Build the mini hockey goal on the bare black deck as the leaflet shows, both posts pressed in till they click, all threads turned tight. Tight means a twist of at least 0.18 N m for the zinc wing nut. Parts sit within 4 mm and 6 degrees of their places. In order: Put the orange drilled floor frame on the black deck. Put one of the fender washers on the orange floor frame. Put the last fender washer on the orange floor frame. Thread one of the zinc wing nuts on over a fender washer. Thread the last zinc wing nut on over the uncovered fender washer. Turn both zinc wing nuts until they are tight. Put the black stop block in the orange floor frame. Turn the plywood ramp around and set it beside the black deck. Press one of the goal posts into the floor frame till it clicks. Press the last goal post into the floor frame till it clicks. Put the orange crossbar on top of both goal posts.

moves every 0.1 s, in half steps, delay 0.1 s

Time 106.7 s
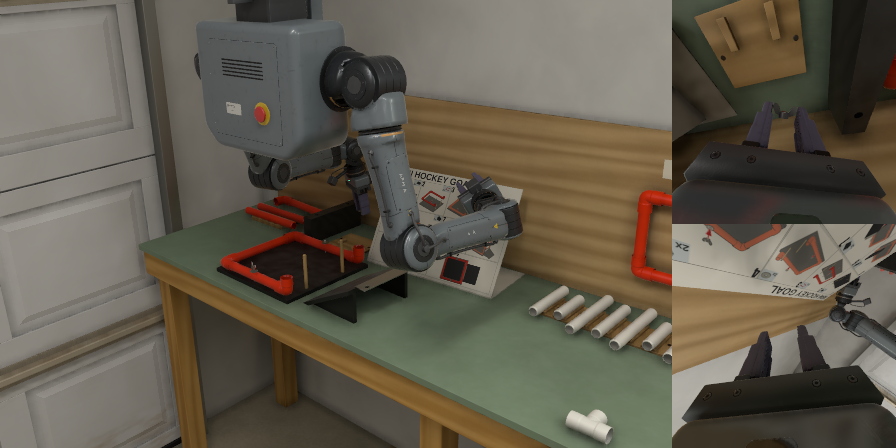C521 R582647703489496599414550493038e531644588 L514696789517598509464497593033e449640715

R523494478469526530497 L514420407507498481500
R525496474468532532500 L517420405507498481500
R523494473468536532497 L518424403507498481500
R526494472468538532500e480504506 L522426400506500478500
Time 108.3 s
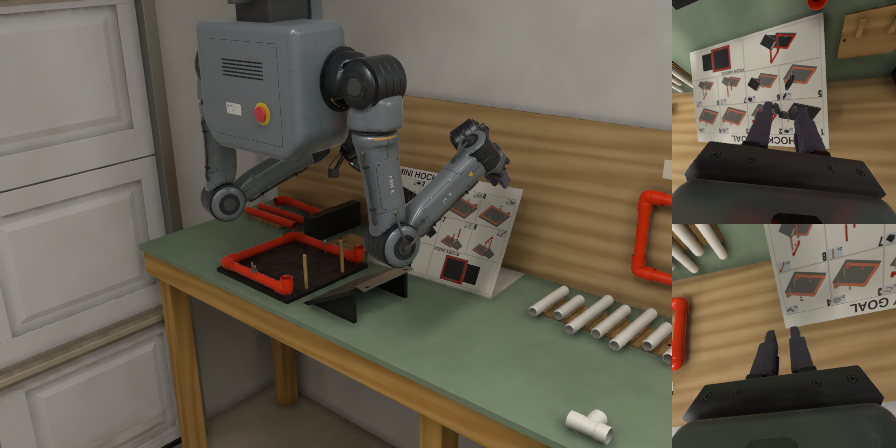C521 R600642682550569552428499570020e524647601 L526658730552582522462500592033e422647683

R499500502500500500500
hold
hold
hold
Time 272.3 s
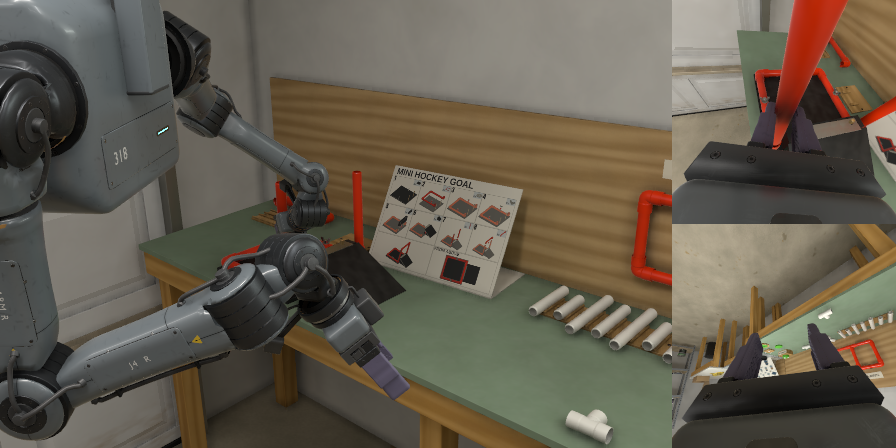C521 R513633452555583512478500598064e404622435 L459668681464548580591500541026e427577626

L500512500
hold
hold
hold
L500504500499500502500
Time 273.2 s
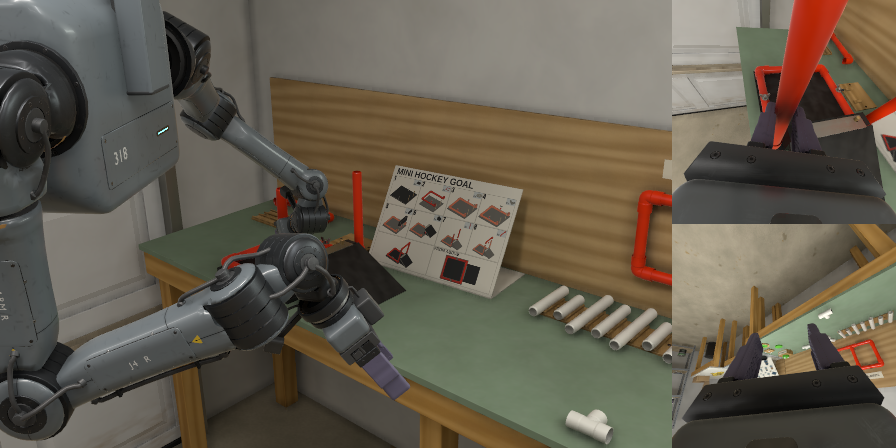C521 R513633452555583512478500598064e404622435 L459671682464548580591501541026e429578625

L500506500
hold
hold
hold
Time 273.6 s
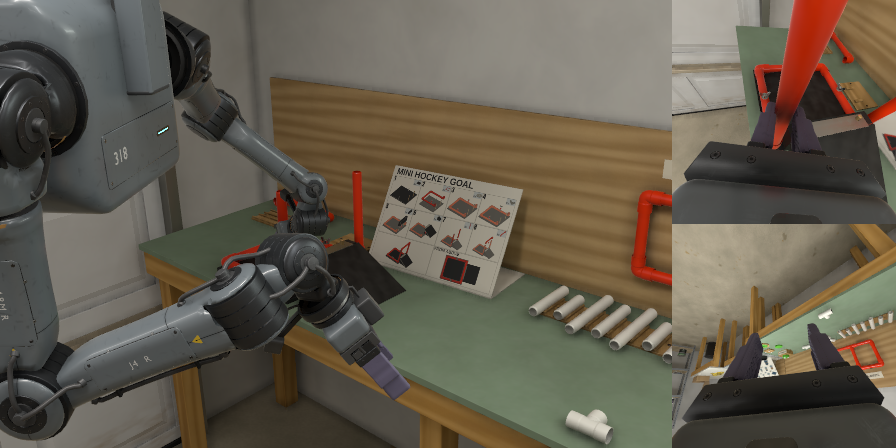C521 R513633452555583512478500598064e404622435 L459673682464548580591500541026e430579625

L501504498
L501510498
L500512500
L500512500
L500514500
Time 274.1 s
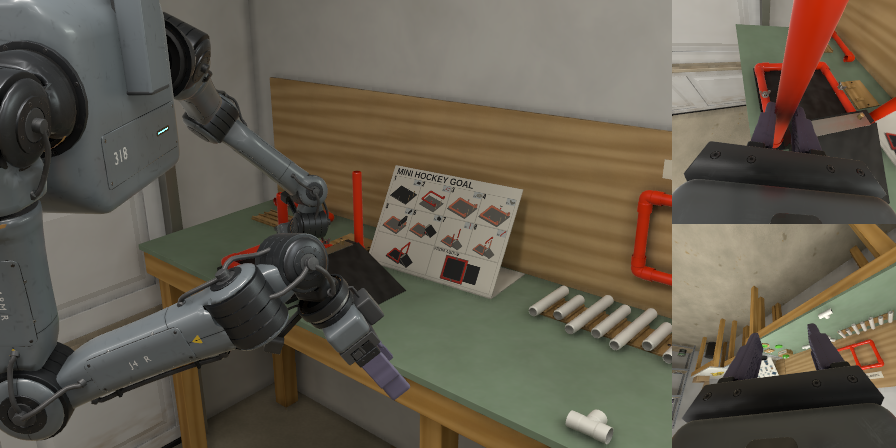C521 R513633452555583512478500598064e404622435 L459675681464548580591500541026e430580624

L500514500
L500514500
L499516497
L498518495
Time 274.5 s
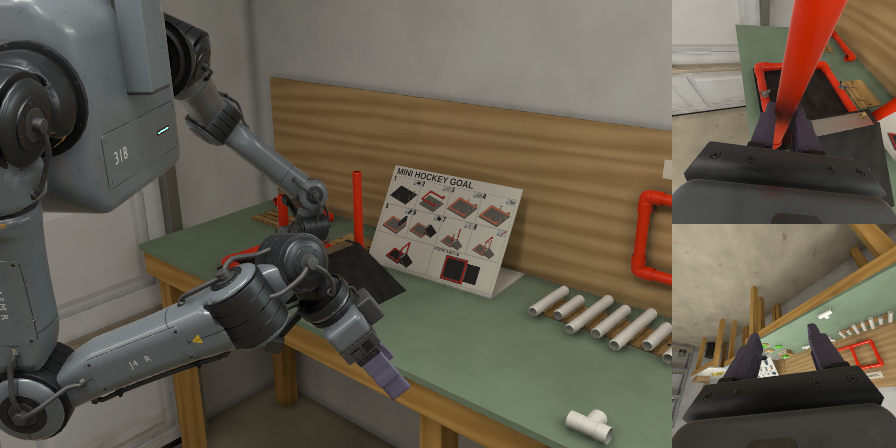C521 R513633452555583512478500598064e404622435 L459676682463547580591501541026e432581624

hold
hold
L496520489494502495500
L494524489
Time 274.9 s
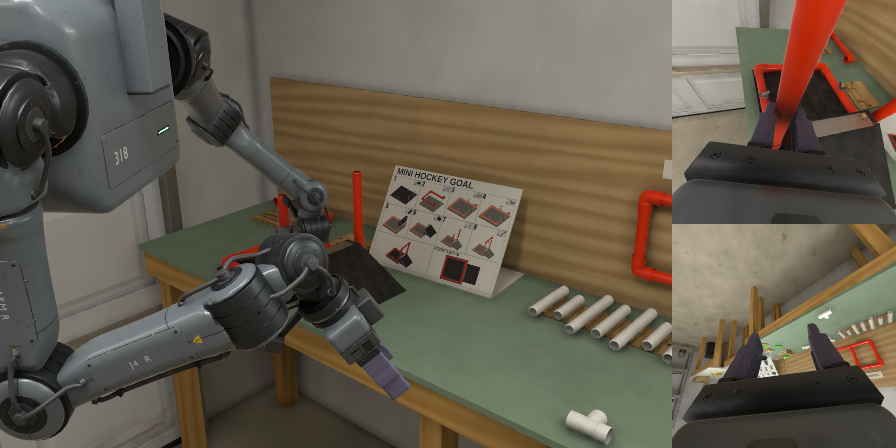C521 R513633453555583512478500598064e404622435 L459676682463546581591501541026e432582623

L495526487492500494500
L497528488490500493500
hold
hold
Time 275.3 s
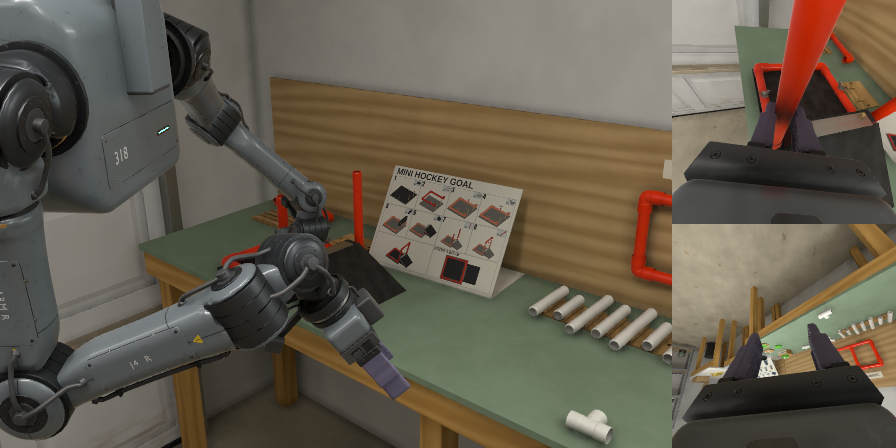C521 R513633453555583512478500598064e404622435 L459677682464546581591500541026e431581623

L495528487489500495500
hold
L497526488
L498520490491500496500
L499512493495500498500
L500502496498502499500
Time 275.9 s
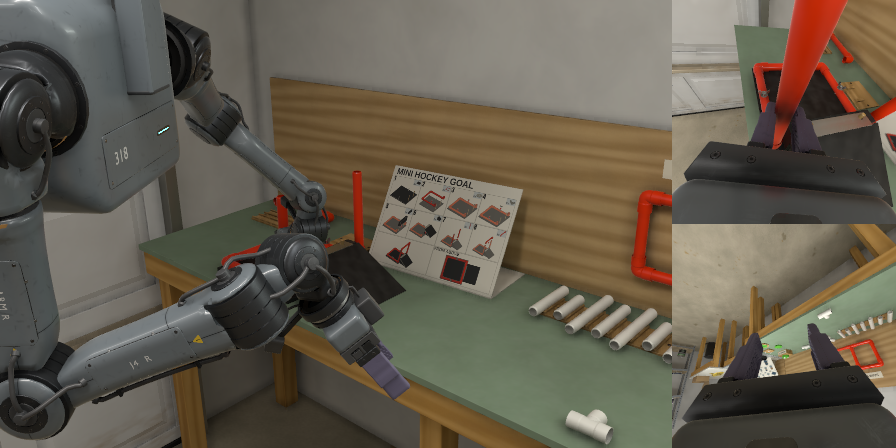C521 R513633453555583512478500598064e404622435 L459677682464546581591499541026e431581624

L501496498499502502500
L500494500
hold
hold
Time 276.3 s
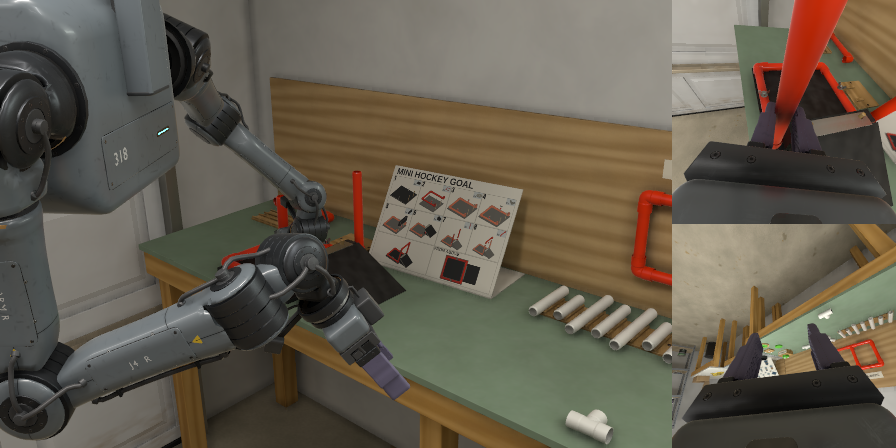C521 R513633452555583512478500598064e404622435 L459677682465546581592500540026e431581624

hold
L502494501502500501521
hold
hold
hold
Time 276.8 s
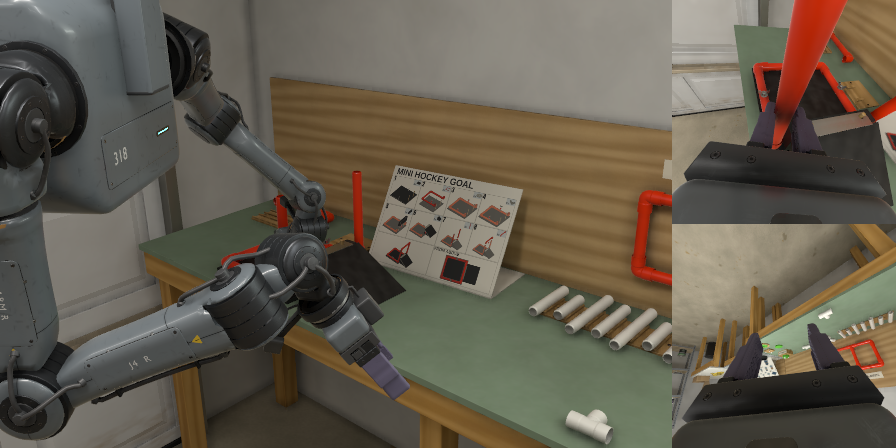C521 R513633452555583512478500598064e404622435 L459676682465546582592500540034e431581624

hold
hold
hold
hold
L505494489
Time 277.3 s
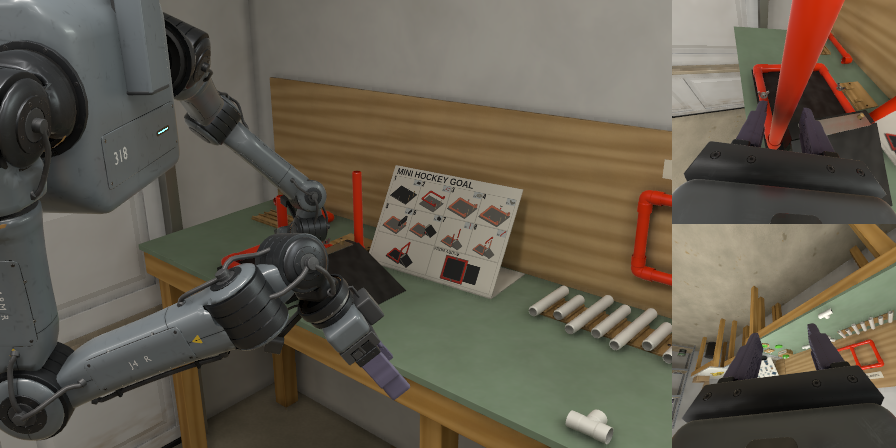C521 R513633452555583512478500598064e404622435 L459676682465545582592500540047e431581624

L512488473498500499500
L524482452494502499500
L536480440489502499490
L550496444474506499500
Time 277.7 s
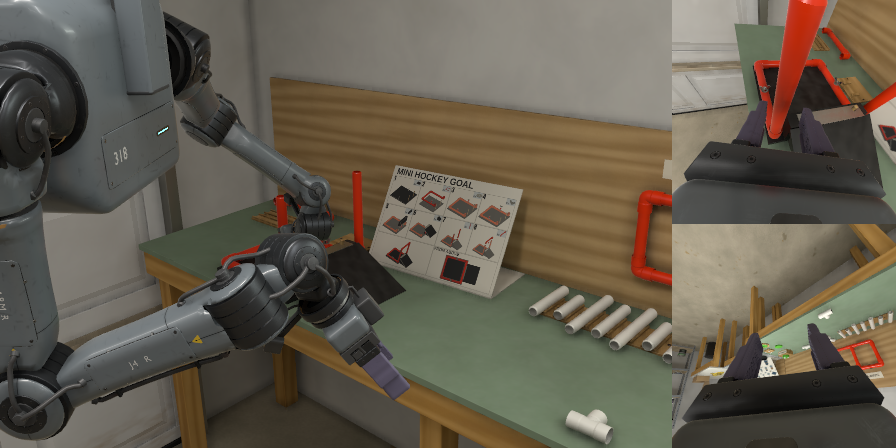C521 R513633452555583512478500598064e404622435 L462673676465547581592500539047e429582623

L560520450458512496500
L564528441449516492500
L563530421444518488500
L553528408442518482500
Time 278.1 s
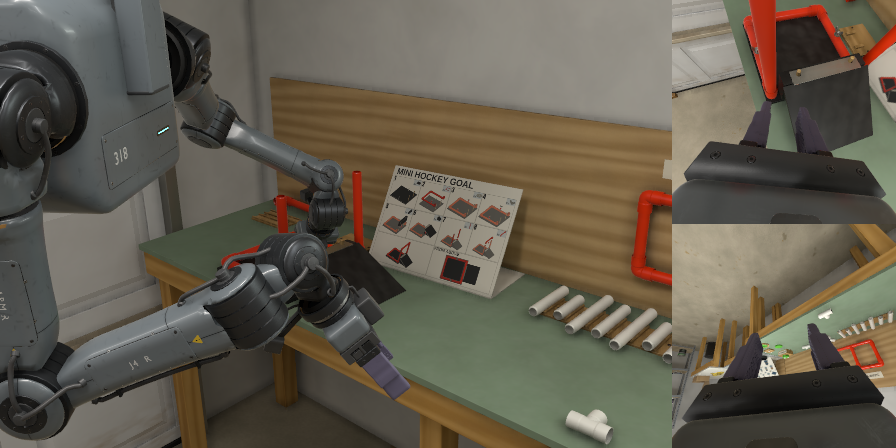C521 R513633452555583512478500598064e404622435 L476676661475573563596507529037e429583623

L549524403444518479500
L546520409445520475500e460486506
L545516417448522470500e453490501
L543512430455524468500e453494498
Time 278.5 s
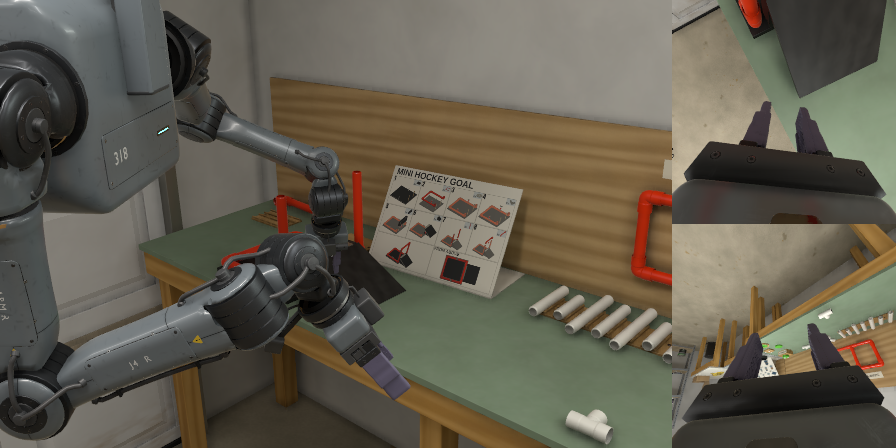C521 R513633452555583512478500598064e404622435 L487681641498595530599499512037e424580624

L544508439462522467500
L540510450473518468500
L534510465482514472500
L525508479489510480500
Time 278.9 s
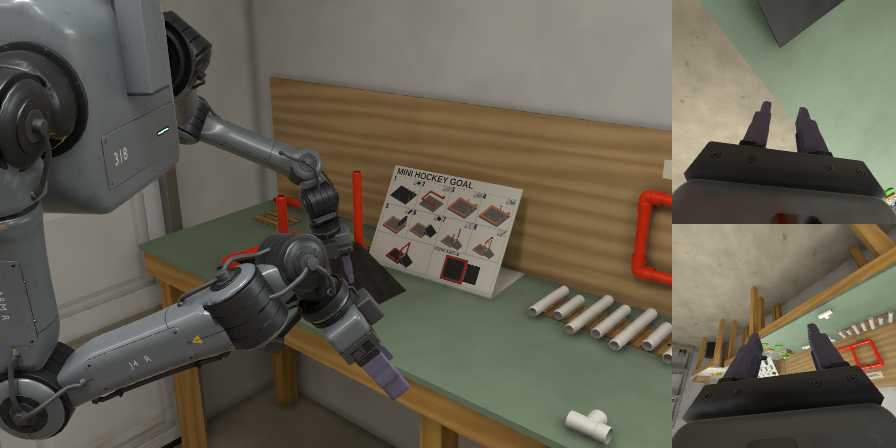C521 R513633452555583512478500598064e404622435 L497683628523597504597477500037e415580623

L517506488493506486500
L507504494497502492500
hold
L500500500
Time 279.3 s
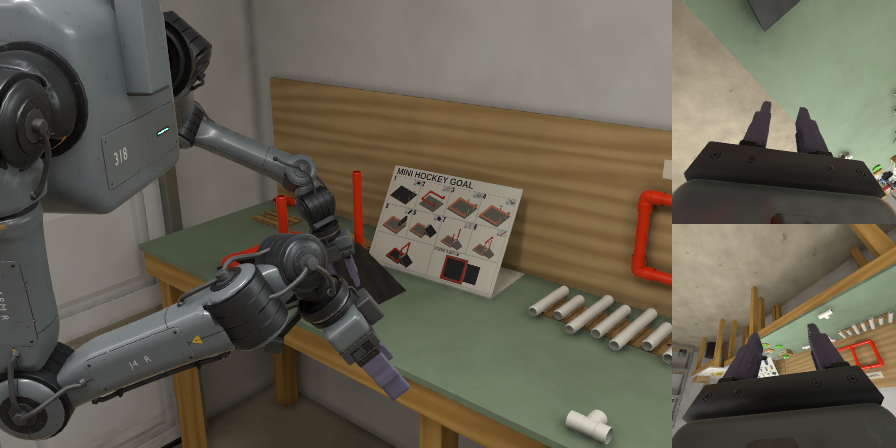C521 R513633452555583512478500598064e404622435 L500684626532595499595468497037e412582621

hold
B499501501
B492502508
B480505521
B466507536
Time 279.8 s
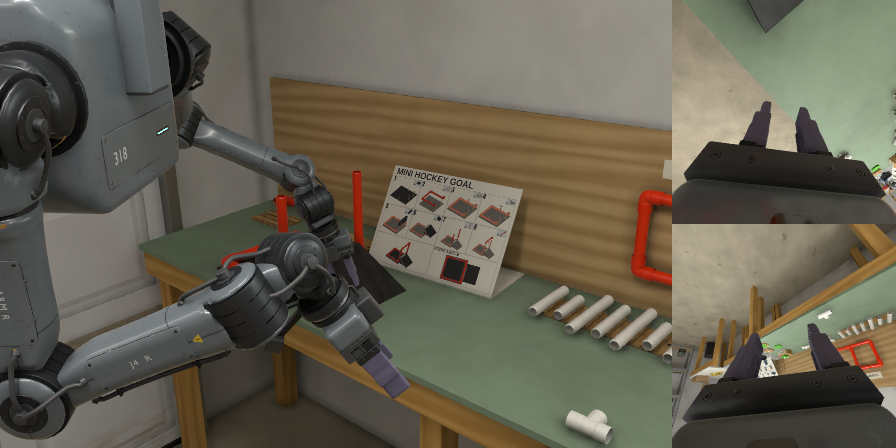C521 R513633453555583513477500597064e404622436 L498684627532595499595468498037e410582622

B454509549
B446511557
B443512561
B444511560
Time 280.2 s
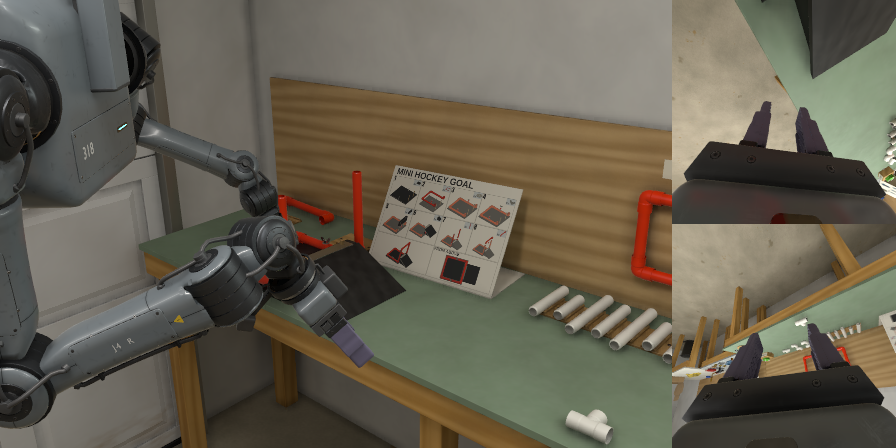C521 R501633471553583519466500594064e394622442 L467684642531595503594468509037e374582627

B448510555
B456508547
B468506535
B482504520
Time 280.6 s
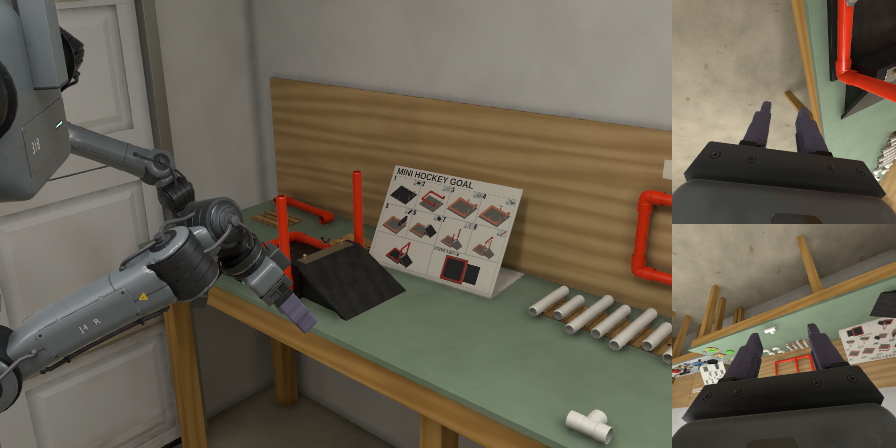C521 R478633498548583529449500586064e380622448 L410684659530595509591468527037e329582627

B495502507
B504502501
B510505501
B513509503
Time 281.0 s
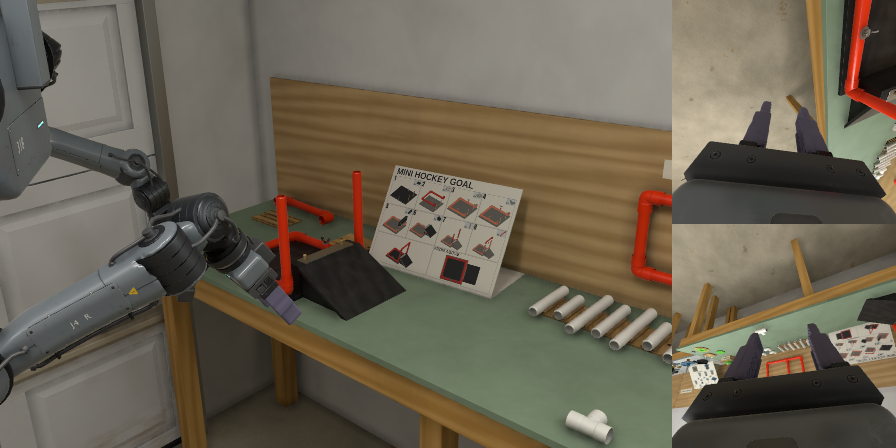C521 R474633503547583530445500584064e378622449 L401684661530595510590468530037e320582626

B517513505
B521516507
B525519508
B529522509
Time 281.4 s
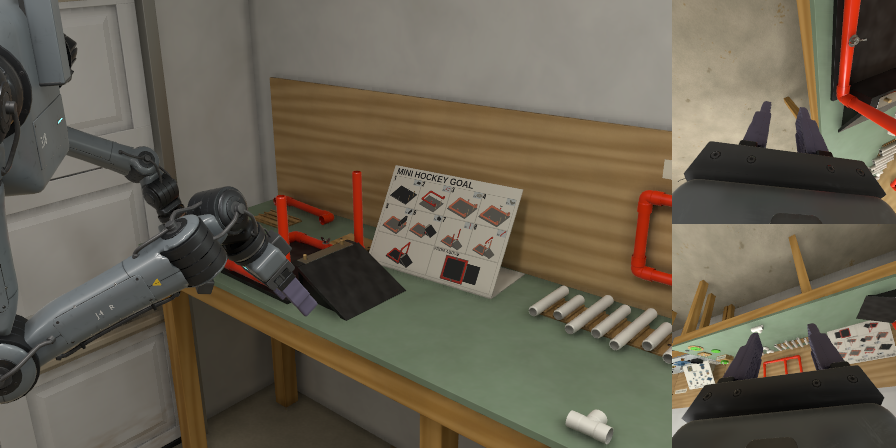C521 R480633511547583531444500583064e385622456 L405684668530595511589468532037e325582632

B533525510
B537528511
B540530512
B543533513
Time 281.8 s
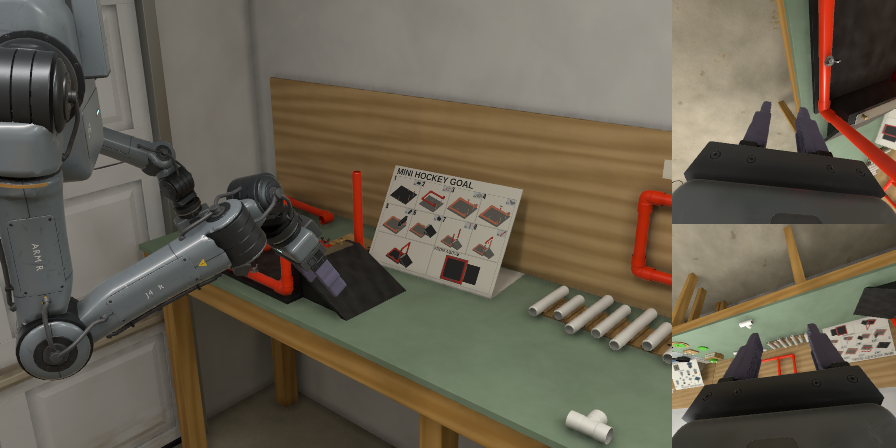C521 R492633528546583533442500581064e399622470 L412684683529595512588468534037e334582644

B546535514
B549537515
B551538515
B553540516
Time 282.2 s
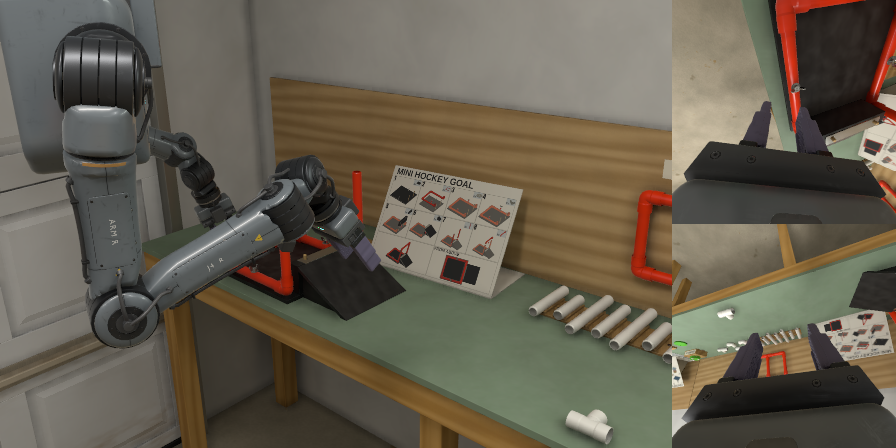C521 R508633552544583535438500579064e417622490 L422684704529595513587468538037e345582662

B554541516
B556542517
B557543517
B557544517
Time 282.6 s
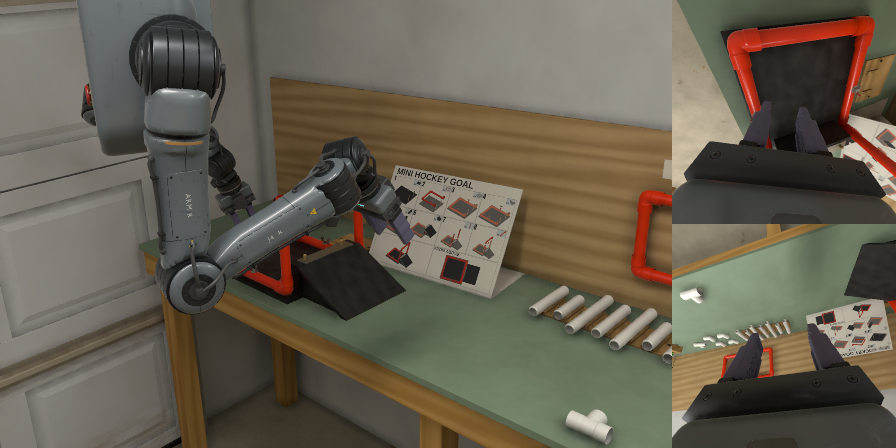C521 R526633582543583537434500575064e439622515 L432684729528595514585468542037e357582683

B557544517
B558544518
B558543518
B557543517
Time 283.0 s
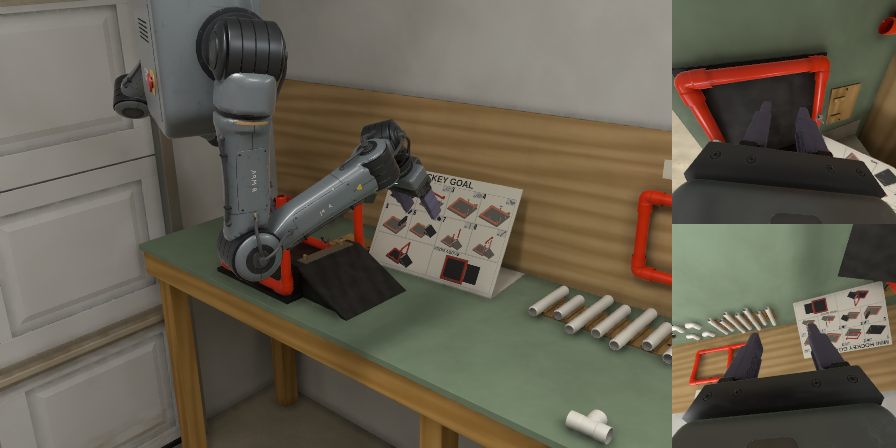C521 R543633615540583539430500572064e459622543 L441684756527595516582468547037e369582706

B555542516
B553541516
B552539516
B550537515
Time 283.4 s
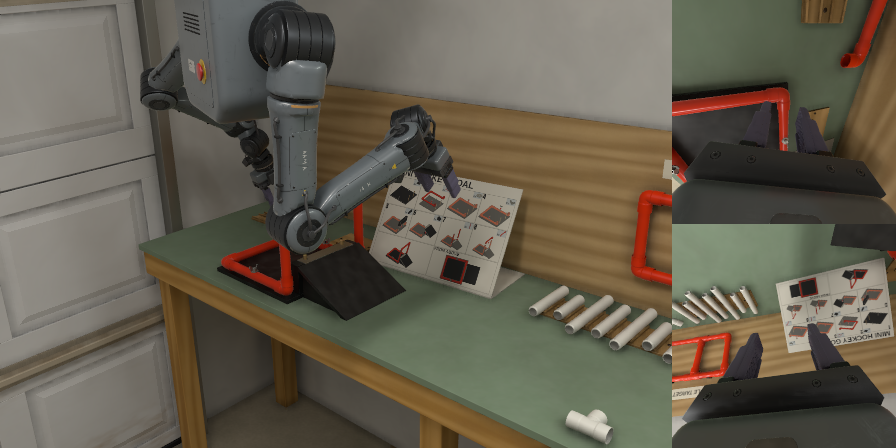C521 R558633647538583541427500568064e478622571 L449684783527595517580468551037e380582729

B547535514
B545534514
B542532513
B539529511
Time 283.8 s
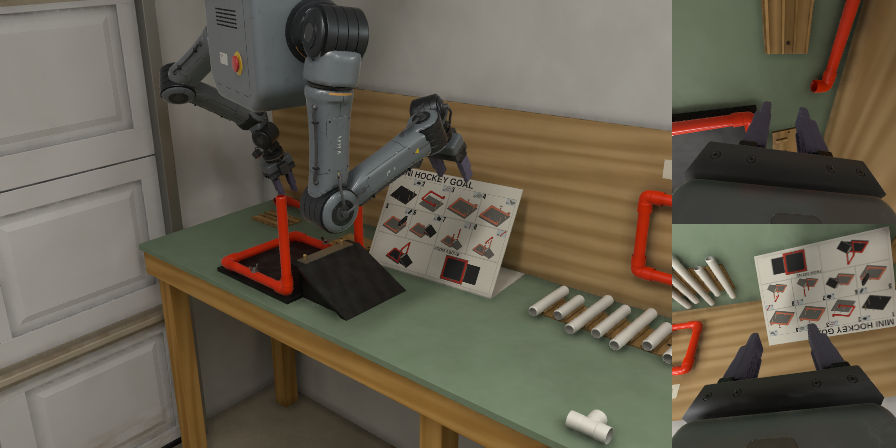C521 R570633675536583543424500565064e493622596 L455684806526595518577468555037e388582749

B535526510
B531523510
B527520509
B523517507
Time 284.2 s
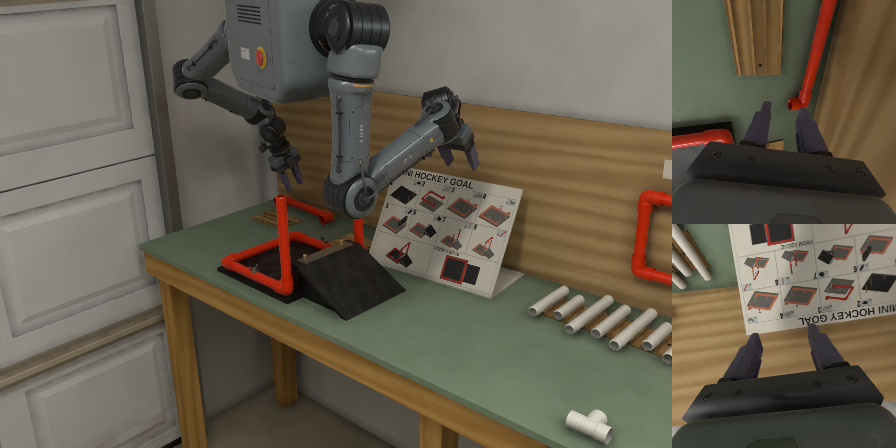C521 R578633697535583544422500562064e503622615 L458684824525595519576468557037e393582765

B519514505
B515511504
B511508503
B506505502
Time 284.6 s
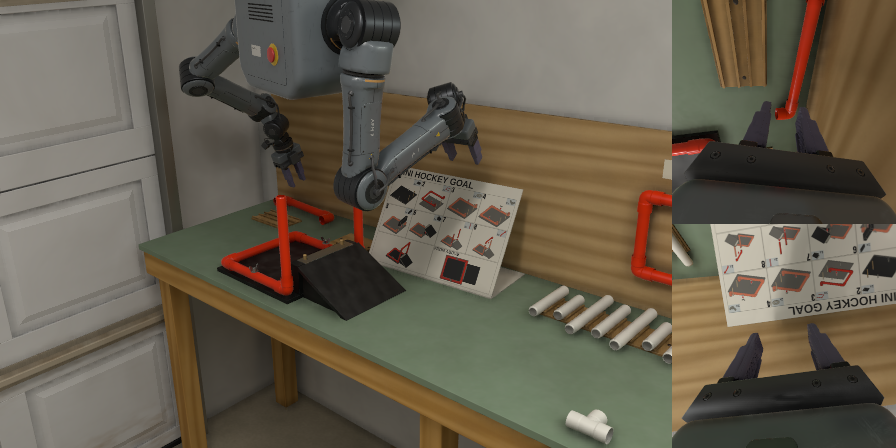C521 R582633708534583545421500561064e509622626 L460684833525595520575468559037e396582773

hold
hold
hold
hold
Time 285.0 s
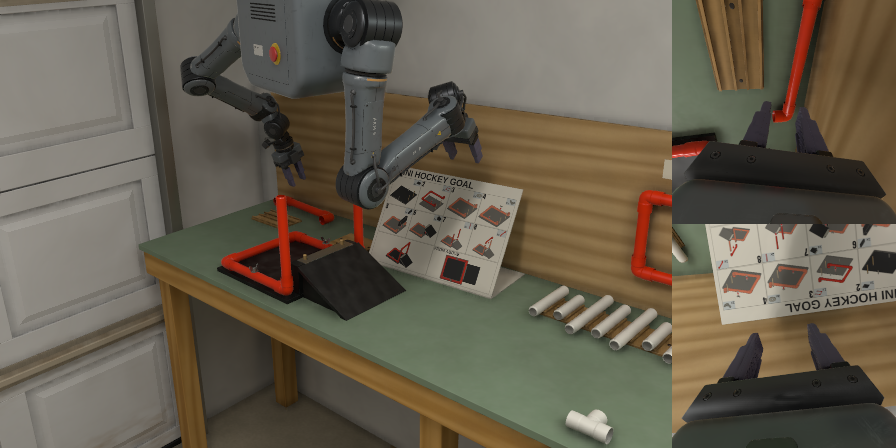C521 R582633710534583545420500560064e510622628 L460684835525595520574468559037e396582775

hold
L500508509
L502516519
L505530537
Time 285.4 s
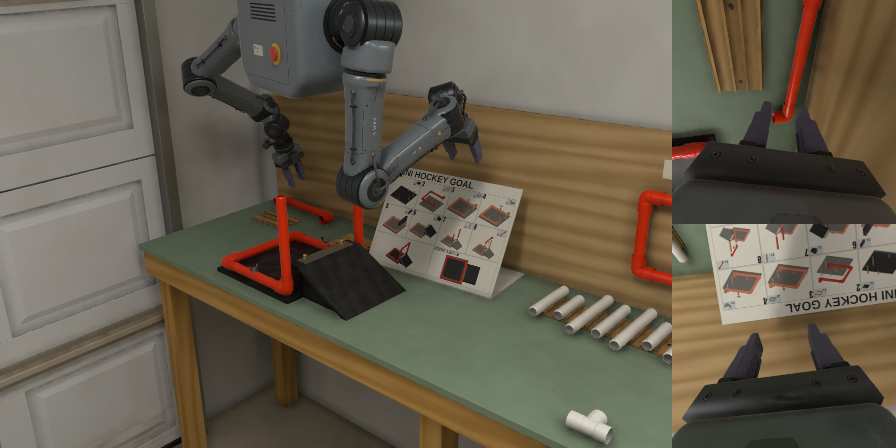C521 R582633710534583545420500560064e510622627 L460686836525595520574468559037e397582775

L504544550500498500500
L505548557
L505546555
L505534542
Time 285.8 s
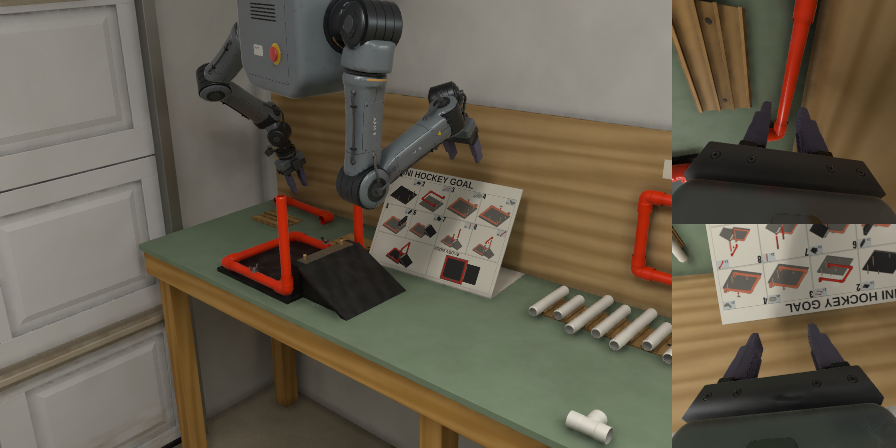C521 R582633710534583545420500560064e510622627 L461694845525595520574468560037e406587781

L502520525
L498510510
L499504502
hold
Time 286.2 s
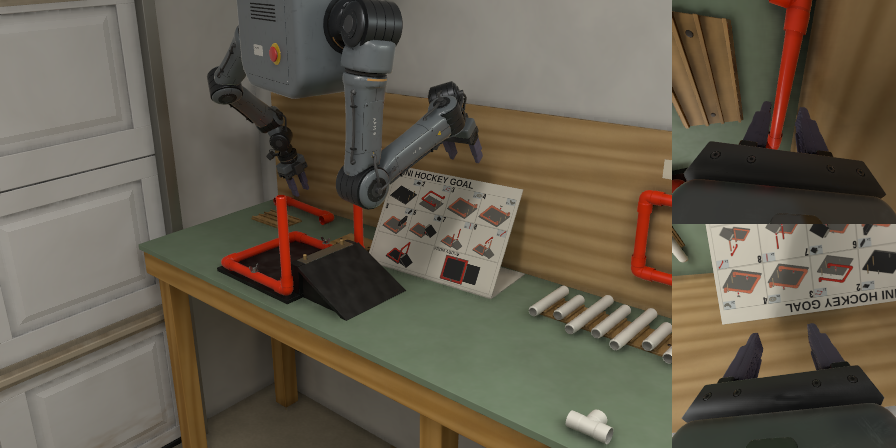C521 R582633710534583545420500560064e510622627 L461699852525595520574468560037e414590784

L500500500
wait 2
L502510501
L508524502500498500500
L515542500
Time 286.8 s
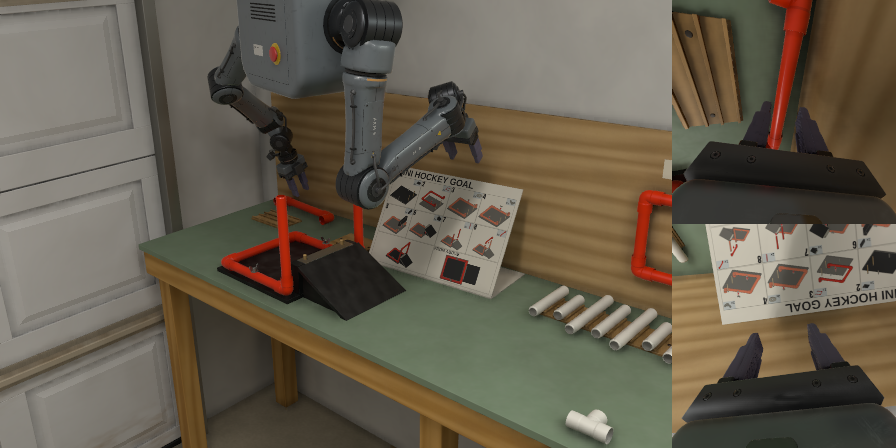C521 R582633711534583545420500560064e510622627 L461700852524595520574468560037e414591784

L518554504
L518558508498500499500
L516552509
L511538509
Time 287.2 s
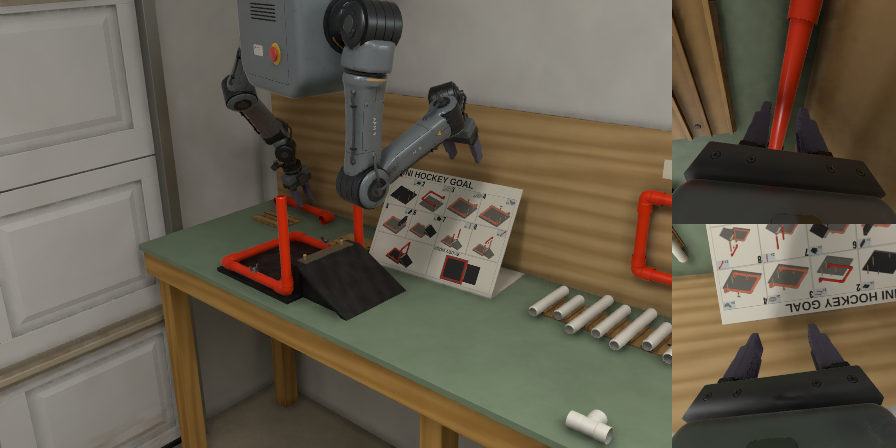C521 R582633710534583545420500560064e510622627 L465711853525595519573469560037e426597786

L505524504
L501510503
L500504500
hold
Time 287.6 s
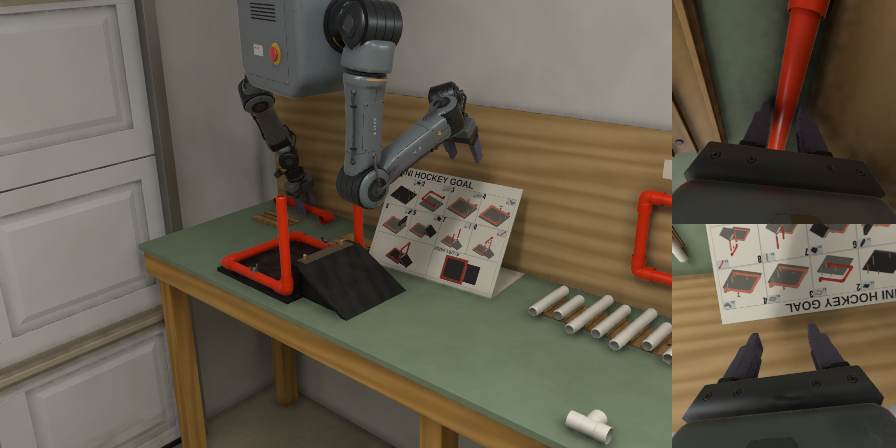C521 R582633711534583545420500560064e510622627 L466717854525595519573468560037e436599788

L502500501500500500464
hold
hold
hold
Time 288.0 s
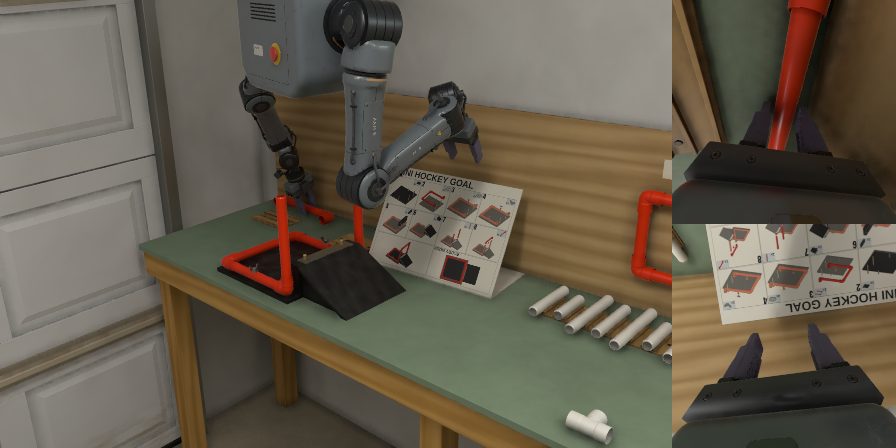C521 R582633710534583545420500560064e510622627 L466717854525595519573469560037e437599788

hold
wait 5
L501500498
hold
hold
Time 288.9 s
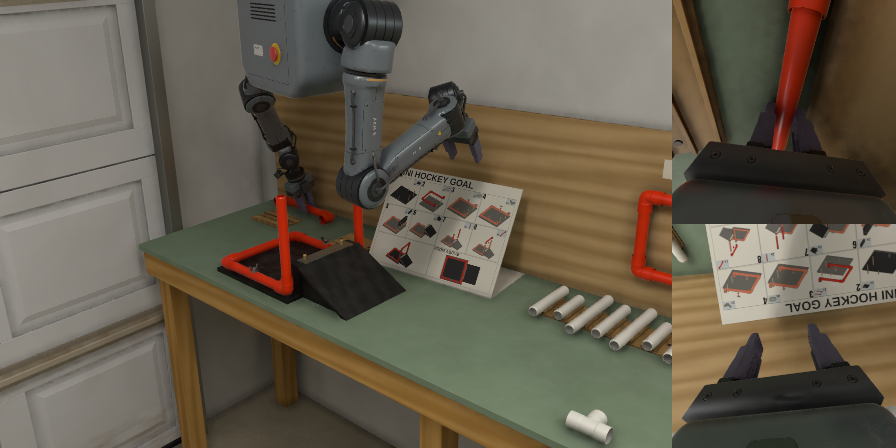C521 R582633710534583545420500560064e510622628 L466717854525595519573469560027e436599788

hold
L500490500
L500478500
L497462501
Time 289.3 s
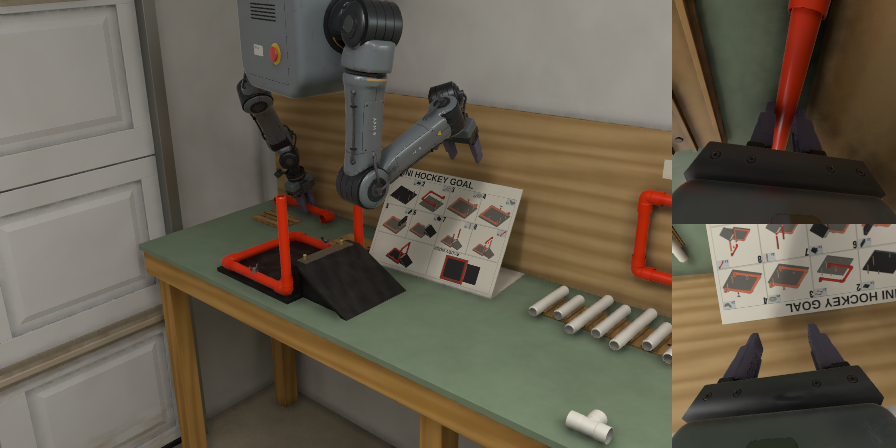C521 R582633710534583545420500560064e510622628 L467716854525595519573469560027e435599788

L497450501
L500456500500500500500
L502472501
L503488499500500500500
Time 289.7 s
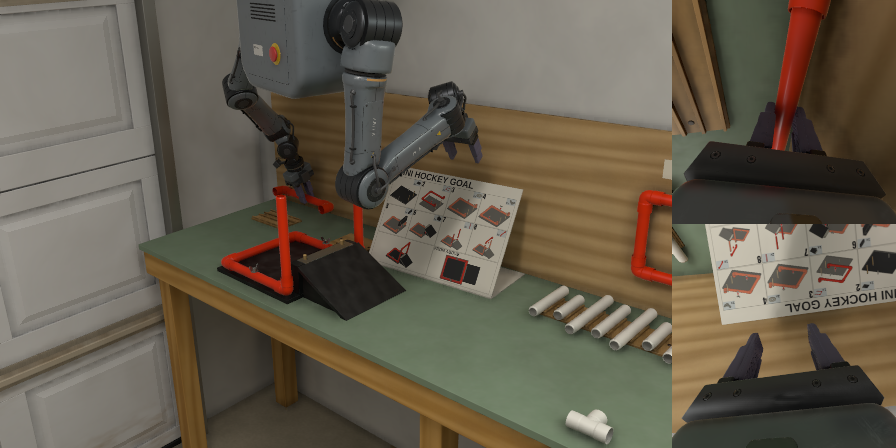C521 R582633711534583545420500560064e510622628 L466707854524595520573469561027e424595787

L500496500
L499498502
hold
hold
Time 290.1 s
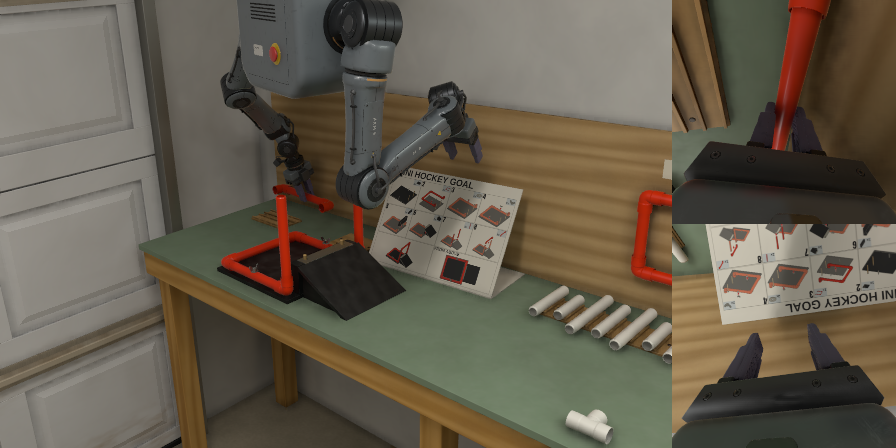C521 R582633710534583545420500560064e510622628 L466706854524595520573469561027e423595787

hold
L500494496497498503500
L496490489493496506500
L495480478486492507500
L493472457477490507500e488492501
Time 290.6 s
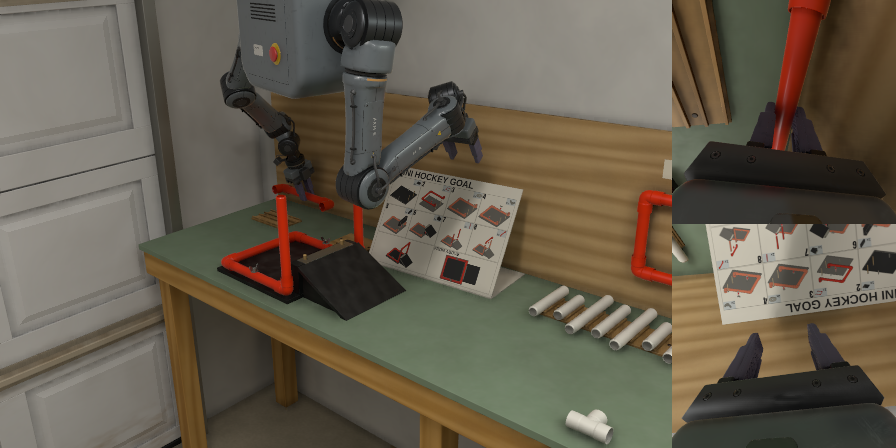C521 R582633710534583545420500560064e510622627 L466705853522596518573472562027e423594787

L495462425471492502500e469490490
L497454395468496494500e448486479
L503454383472504480500e433486463
L511454380476510467500e429488448
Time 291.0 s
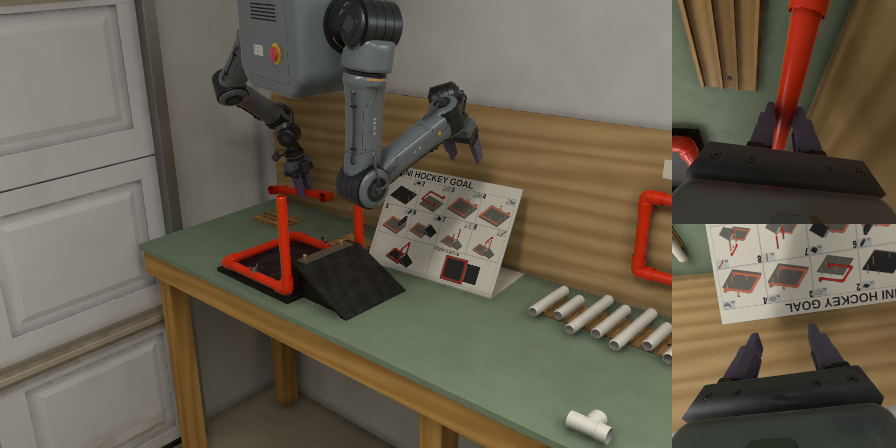C521 R582633710534583545420500560064e510622628 L465697838521598499569486571027e415591785

L515454377482516459500e429492434
L519450381487520452500
L522446389494522447500
L525440397500522443500
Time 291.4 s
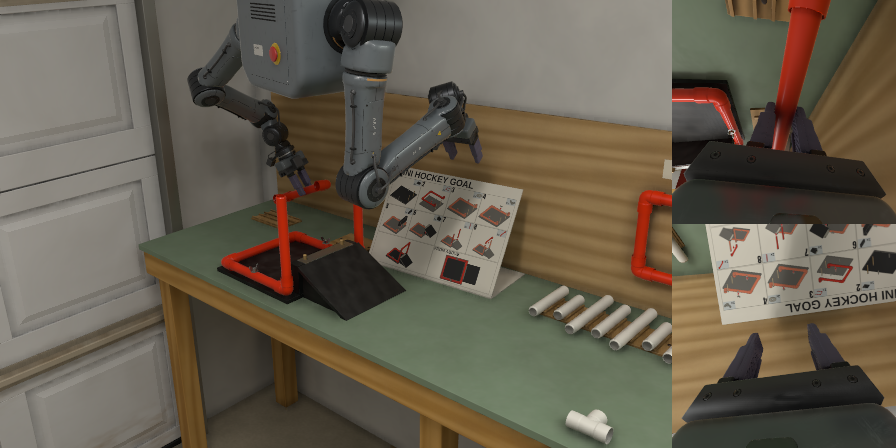C521 R582633710534583545420500560064e510622628 L468688815543589484571478567027e400589771

L528438401502522442500
L529436403505522441500
L529432403509520442500
L528430401511516443500e481500432
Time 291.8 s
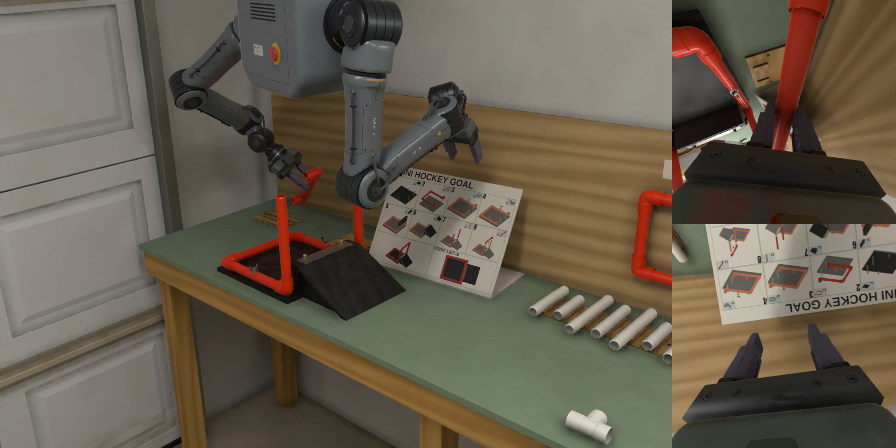C521 R582633710534583545420500560064e510622628 L475673789575560473564444553027e391588755

L527430398512516446500e485500436
L527432393511516448500
L521434391512514450500
L518438389511514452500
